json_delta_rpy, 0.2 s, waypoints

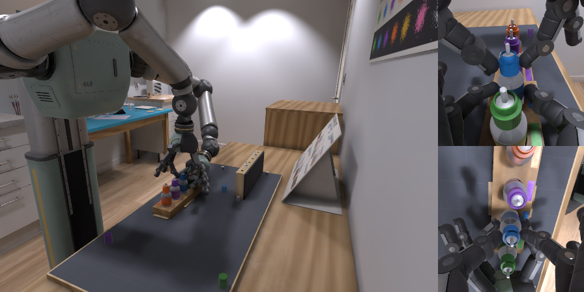R 420 27 106, -5 0 -100, -99 -16 5, 19, tips 0 -19 144, 23 82 143, 0 18 146, -23 78 145. L 419 39 64, 3 -96 -27, -99 0 -12, 28, tips 0 24 144, 23 -81 144, 0 -22 146, -23 -78 145. Base. Camera 815 -634 440, -36 89 -29, 92 38 2

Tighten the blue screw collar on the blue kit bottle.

{"right": {"position": {"x": 0.5, "y": 0.1, "z": 6.6}, "grip": 0.24, "thumb": {"thumb_x": 0.0, "thumb_y": -6.1, "thumb_z": 0.6}, "index": {"index_x": 0.0, "index_y": 13.1, "index_z": -8.5}, "middle": {"middle_x": 0.0, "middle_y": 5.8, "middle_z": 0.0}, "ring": {"ring_x": 0.0, "ring_y": 16.1, "ring_z": -9.0}}, "left": {"position": {"x": -0.6, "y": 27.0, "z": 7.4}, "grip": 0.36, "thumb": {"thumb_x": 0.0, "thumb_y": 9.5, "thumb_z": 0.5}, "index": {"index_x": 0.0, "index_y": -12.0, "index_z": -7.5}, "middle": {"middle_x": 0.0, "middle_y": -9.1, "middle_z": 0.0}, "ring": {"ring_x": 0.0, "ring_y": -14.0, "ring_z": -8.0}}, "base": {"forward": 0.0, "left": -0.1, "turn_left": 0.0}}
